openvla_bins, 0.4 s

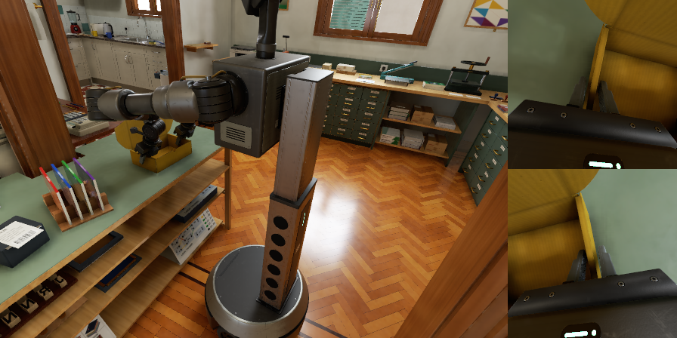R -401 -147 1417, -46 62 64, 48 -43 76, 24. L -515 -44 1234, -46 62 64, 48 -43 76, 24. Base. Camera 1479, 5 -85 -52

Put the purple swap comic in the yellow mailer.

130 98 110 128 128 128 55 130 99 110 128 128 128 55 128 128 128
